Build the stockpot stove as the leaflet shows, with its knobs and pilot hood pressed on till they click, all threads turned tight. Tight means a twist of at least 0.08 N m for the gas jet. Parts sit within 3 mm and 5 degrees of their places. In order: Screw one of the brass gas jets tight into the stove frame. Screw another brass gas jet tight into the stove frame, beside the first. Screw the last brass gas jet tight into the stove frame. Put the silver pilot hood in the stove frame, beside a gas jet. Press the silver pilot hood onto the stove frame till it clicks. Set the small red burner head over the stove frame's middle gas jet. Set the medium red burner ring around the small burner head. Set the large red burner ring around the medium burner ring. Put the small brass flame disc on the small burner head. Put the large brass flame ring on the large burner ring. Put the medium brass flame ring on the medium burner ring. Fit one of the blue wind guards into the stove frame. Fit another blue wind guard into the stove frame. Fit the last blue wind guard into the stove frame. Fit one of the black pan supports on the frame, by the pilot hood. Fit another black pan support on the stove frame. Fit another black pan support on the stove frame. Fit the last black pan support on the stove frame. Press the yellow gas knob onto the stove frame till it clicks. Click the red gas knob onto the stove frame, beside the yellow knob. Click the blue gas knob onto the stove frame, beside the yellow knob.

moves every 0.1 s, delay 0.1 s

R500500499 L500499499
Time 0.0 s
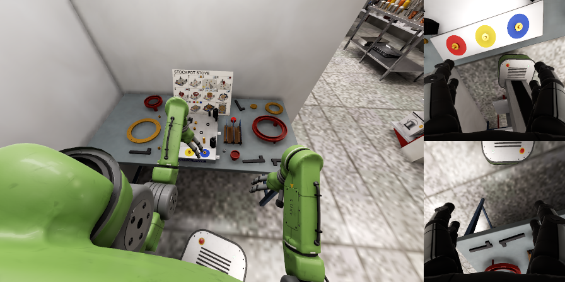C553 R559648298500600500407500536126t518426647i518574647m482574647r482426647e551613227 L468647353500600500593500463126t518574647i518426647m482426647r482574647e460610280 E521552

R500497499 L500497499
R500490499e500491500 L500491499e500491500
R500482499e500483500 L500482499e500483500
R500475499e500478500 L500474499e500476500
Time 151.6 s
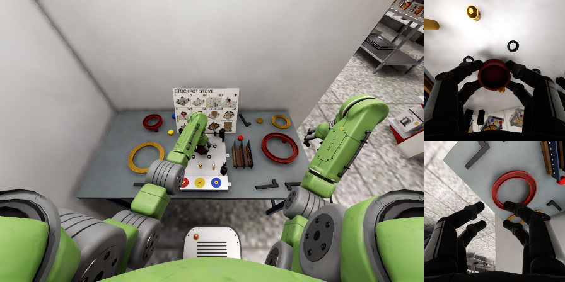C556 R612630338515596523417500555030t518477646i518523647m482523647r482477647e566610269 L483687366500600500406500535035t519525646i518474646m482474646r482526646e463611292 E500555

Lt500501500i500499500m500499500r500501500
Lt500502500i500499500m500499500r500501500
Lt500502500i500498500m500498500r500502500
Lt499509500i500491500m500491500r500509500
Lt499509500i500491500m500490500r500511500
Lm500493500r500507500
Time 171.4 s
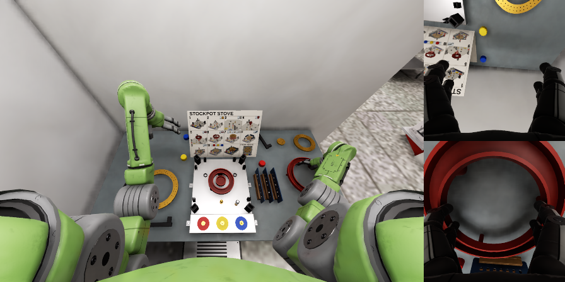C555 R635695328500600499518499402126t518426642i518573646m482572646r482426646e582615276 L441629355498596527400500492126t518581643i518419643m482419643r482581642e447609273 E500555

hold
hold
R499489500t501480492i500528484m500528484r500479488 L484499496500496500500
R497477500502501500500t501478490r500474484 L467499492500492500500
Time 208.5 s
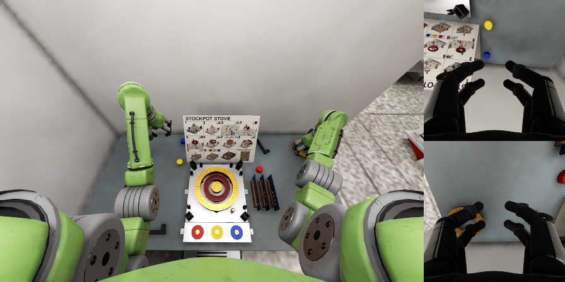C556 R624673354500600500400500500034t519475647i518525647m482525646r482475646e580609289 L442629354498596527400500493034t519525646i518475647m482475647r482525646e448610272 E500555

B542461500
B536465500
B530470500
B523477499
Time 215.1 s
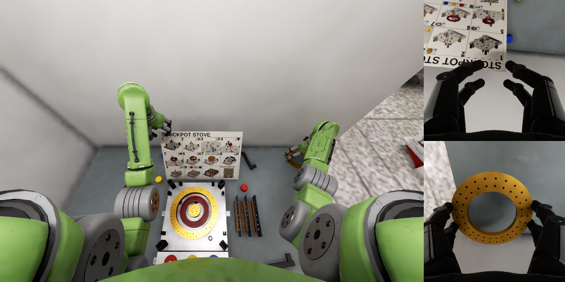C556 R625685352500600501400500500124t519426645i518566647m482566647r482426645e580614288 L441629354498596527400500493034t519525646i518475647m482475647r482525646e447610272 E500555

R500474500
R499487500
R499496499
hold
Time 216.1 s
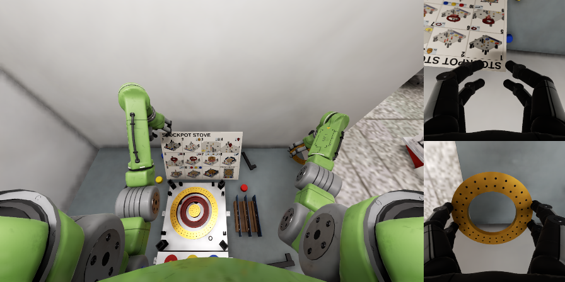C556 R625674352500600500400500500124t519426645i518566647m482566647r482426645e580610288 L441630354498596527400500493034t519525646i518475647m482475647r482525646e448611272 E500555

R499497499
hold
Rt499530505i501440495m501440495r501568497
B493501500
B482504500
B468508500
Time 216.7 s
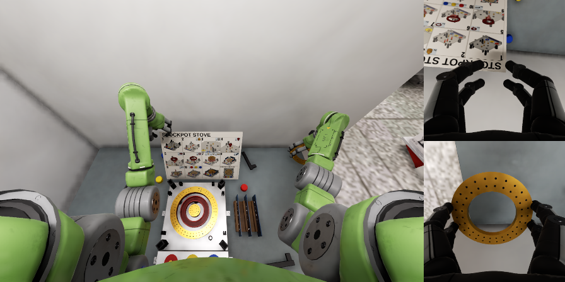C556 R625675351500600500400500500124t519426645i518566647m482566647r482426645e580610287 L441630354498596527400500493034t519525646i518475647m482475647r482525646e447611271 E500555

B456511499
B446513499
B439514499
B436515500
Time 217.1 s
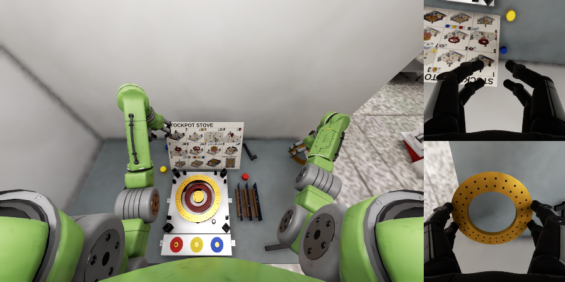C556 R625674350500600500400500500124t519426645i518566647m482566647r482426645e580611289 L441630353498596527400500493034t519525646i518475647m482475647r482525646e448611273 E500555

B436515500
B439514500
B445513499
B454511499
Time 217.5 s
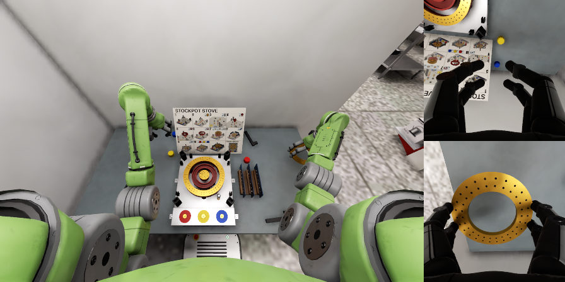C555 R625674352500600500400500500124t519426645i518566647m482566647r482426645e581610292 L442630355498596528400500493034t519525646i518475647m482475647r482525646e448611276 E500555

B465509500
B477505500
Rt499530505i501440495m501440495r501569497 B490502500
hold
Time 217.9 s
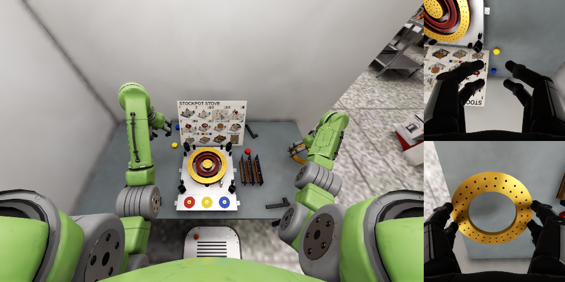C555 R625673353500600501400500500124t519426645i518566647m482566647r482426645e581611292 L442629355499596528400501493034t519525646i518475647m482475647r482525646e448611275 E500555

hold
hold
hold
hold
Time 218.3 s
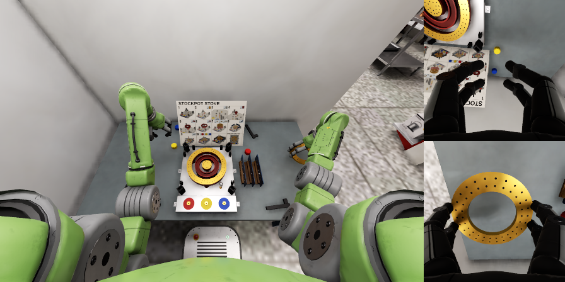C556 R625675351500600500400500500124t519426645i518566647m482566647r482426645e580610287 L441630354498596527400500493034t519525646i518475647m482475647r482525646e447611271 E500555

hold
hold
hold
hold
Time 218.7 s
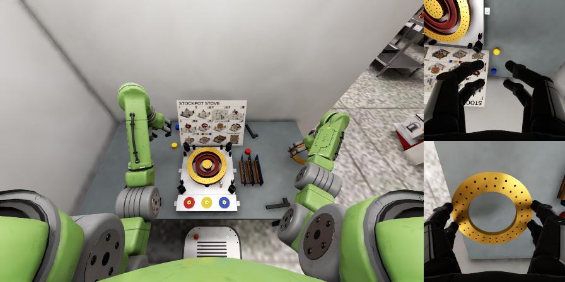C555 R625674352500600500400500500124t519426645i518566647m482566647r482426645e581611289 L442630354498596528400500493034t519525646i518475647m482475647r482525646e448611273 E500555

hold
R483497497t498529505i501440495m501440495r501569497
R465496494i501440495m501440495r501569497
R445497493i501440495m501440495r501570497
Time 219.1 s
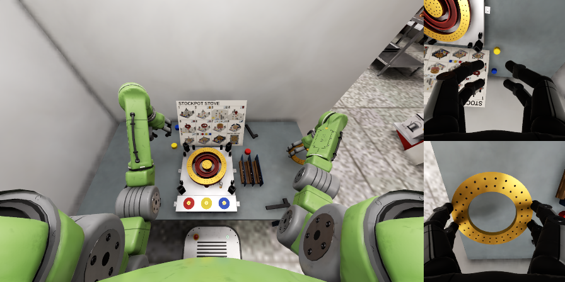C556 R623674351500600500400500500124t519426645i518566647m482566647r482426645e579611287 L441630354498596527400500493034t519525646i518475647m482475647r482525646e447611271 E500555

R433497493t499529505i501440495m501440495r501570497
R426498493i501440495m501440495r501570497
R425498493i501440495m501440495r501570497
R425499494
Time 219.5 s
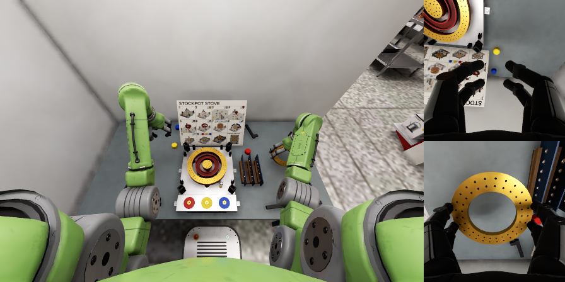C555 R598674350501600501400501500124t518426645i518566647m482566647r482426645e565618279 L441630354498596527400500493034t519525646i518475647m482475647r482525646e448611272 E500555

R426499493
R426499493
R426498493e479504488
R426498493e481502492
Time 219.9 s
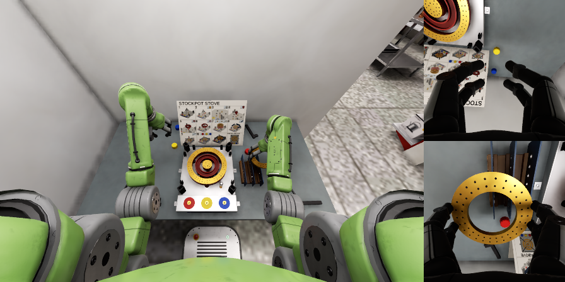C556 R564674347501600500400501500124t518426645i518566647m482566647r482426645e554622271 L442630354498596527400500493034t519525646i518475647m482475647r482525646e448611272 E500555

R426498493e482501495
R426499493e482502499
R426499493e481501503
R426499493
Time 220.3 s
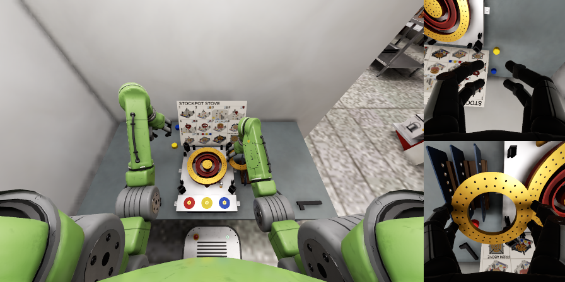C555 R534674344501600500400501500124t518426645i518566647m482566647r482426645e546622268 L442630354498596527400500493034t519525646i518475647m482475647r482525646e448611272 E500555

R426498493
R426499494
R430501494i501440495m501440495r501570496
R447508495
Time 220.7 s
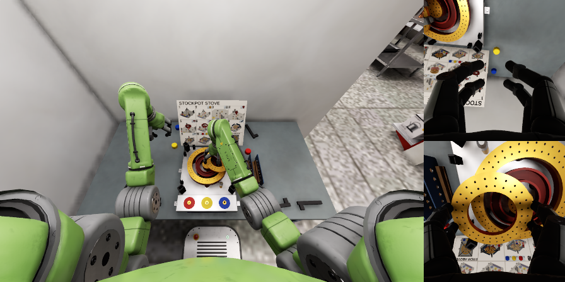C555 R504674342501600500400501500124t518426645i518566647m482566647r482426645e537623271 L442630354498596527400500493034t519525646i518475647m482475647r482525646e448611272 E500555

R467513496
R485510497
hold
R501498500
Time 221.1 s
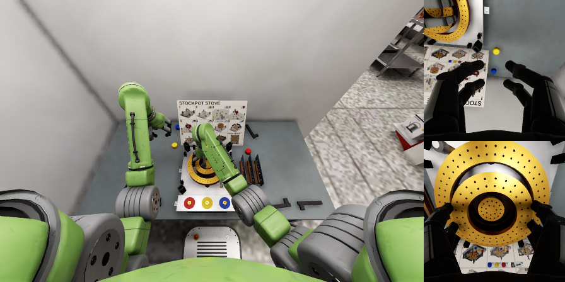C556 R492678340501600500400501500124t518426645i518566647m482566647r482426645e531624274 L442630354499596527400501493034t519525646i518475647m482475647r482525646e449611272 E500555

hold
Rt499528505i501440495m501440495r501571496
hold
hold
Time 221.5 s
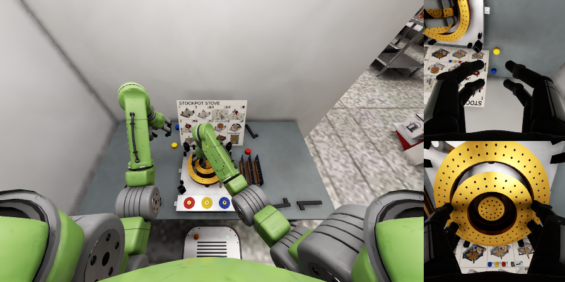C555 R492678341500600500400500500124t518426645i518566647m482566647r482426645e531624274 L442630354498596527400500493034t519525646i518475647m482475647r482525646e448611272 E500555

R501499499
hold
hold
R501498499
hold
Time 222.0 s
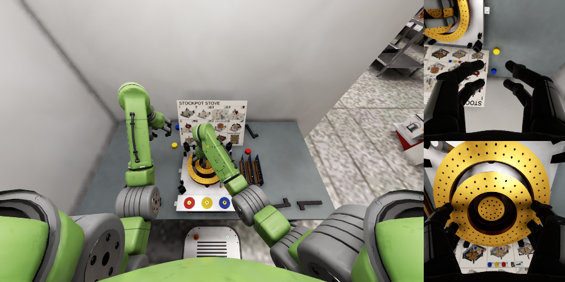C556 R492679341500600500400500500124t518426645i518566647m482566647r482426645e531624274 L442630354499596527400501493034t519525646i518475647m482475647r482525646e448611272 E500555

R501503499
R502511499
R502515498
R501513498499500501500
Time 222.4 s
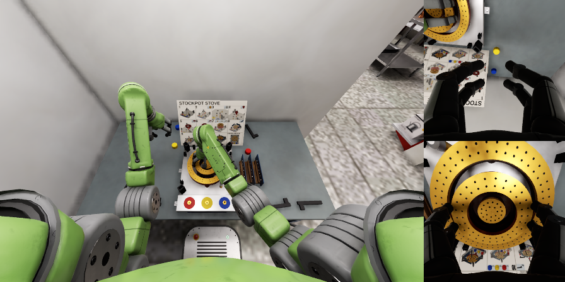C555 R492682341500600500400500500124t518426645i518566647m482566647r482426645e531625274 L442630354499596527400501493034t519525646i518475647m482475647r482525646e448611272 E500555

R501508499
R501503499
R500499499501500500500
hold
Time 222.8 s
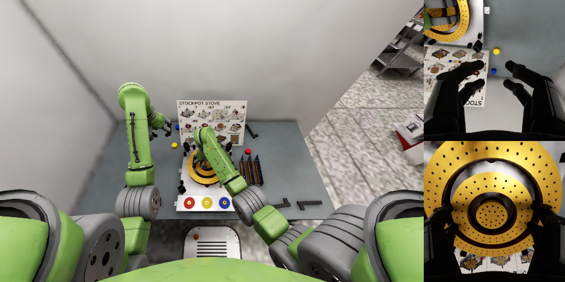C555 R492685341500600499400500500124t518426645i518566647m482566647r482426645e531626274 L442630354499596527400500493034t519525646i518475647m482475647r482525646e448611272 E500555

hold
R501500499t500514504i501469503m501469503r500537506
Rt500499500i500500501m500500501r500500501
Ri500501500m500501500r500499500
Rt500499500i500501500m500501500r500499500
Rt500499500i500501500m500501500r500499500
Rt500498500i500502500m500502500r500498500
Ri500506500m500506500
Rt500500501m500505500r500500501
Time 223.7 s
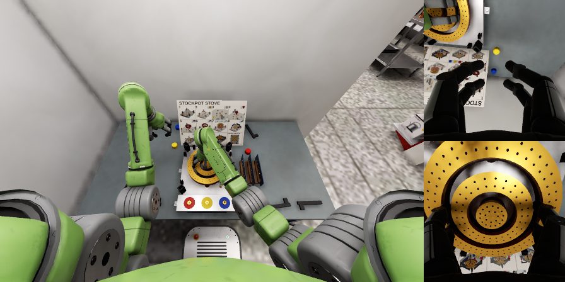C555 R492685341500600500400500500126t519423645i518570646m482570647r482423644e532626274 L442630354499596527400501493034t519525646i518475647m482475647r482525646e448611272 E500555

R501494498r500501501
R500484499t500501500i500505498m500505498r500501501
R499481499i500505498m500505498r500501501
R500488499t500501500r500502501
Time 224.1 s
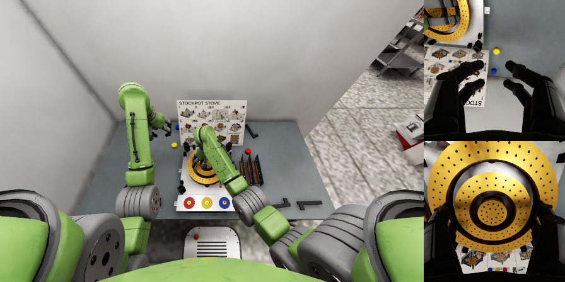C555 R492682341499600500400499500126t519424646i518574647m482574647r482424646e531626274 L442630354498596527400500493034t519525646i518475647m482475647r482525646e448611272 E500555

Ri500501500m500501500
Ri500499500m500499500
hold
hold
R509493499t500504500i500498500m500497500r500503500
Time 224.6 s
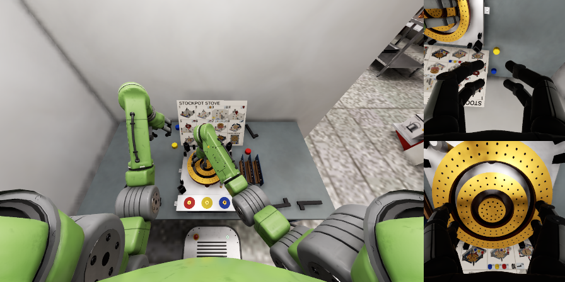C555 R492680341500600500400500500126t519425646i518575646m482575646r482425646e531625274 L442630354499596527400501493034t519525646i518475647m482475647r482525646e448611272 E500555

R521488498t500510501i500492501m500491501r500509501
R539489497t500513501i500487501m500487501r500512500
R555495497500499500500t500511500i500487500m500488500r500511500
R564498497t500507500i500489500m500489500r500510500e523499484
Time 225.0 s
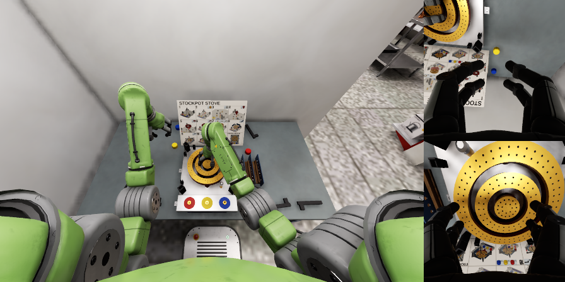C555 R503677340499600500400499500111t519437647i518564647m482564647r482436647e536625272 L442630354499596527400501493034t519525646i518475647m482475647r482525646e449611272 E500555

R566499497t500505500i500489500m500489500r500511500
R566500497t500504500i500489500m500489500r500511500
R566501497t500505500i500489500m500489500r500510500
R565500497t500507500i500489500m500489500r500511500
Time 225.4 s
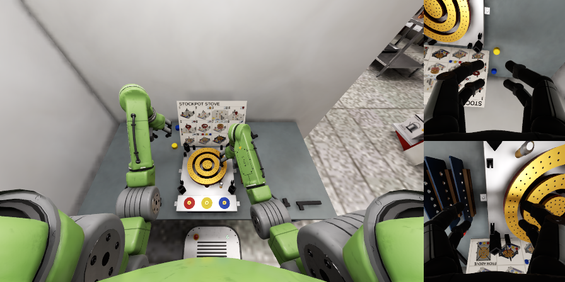C555 R530678340499600500400499499090t519444647i518550647m482550647r482449647e544626265 L442631354499596527400500493034t519525646i518475647m482475647r482525646e448612272 E500555

R565500497t500508500i500489500m500489500r500511500
R564500497t500509500i500488500m500489500r500511500
R561500497t500509500i500488500m500488500r500512500
R551499497500499498500t500509500i500488500m500488500r500512500
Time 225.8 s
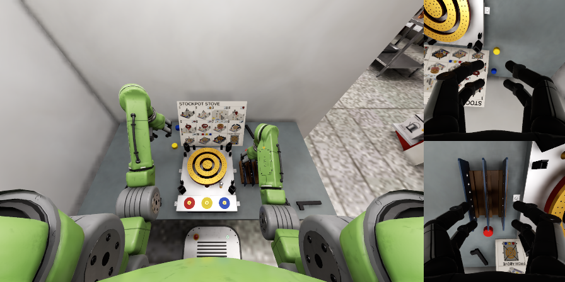C555 R553678339498600500400498499070t519453647i518539647m482539647r482460647e550626262 L442631355499596527400501493034t519525646i518475647m482475647r482525646e448612272 E500555

R537499498t500509500i500488500m500488500r500513500
R519500499500500499500t500511500i500487500m500487500r500513500
R507500499t500512500i500494500m500494500r500508500
Rt500513500i500494500m500494500r500506500
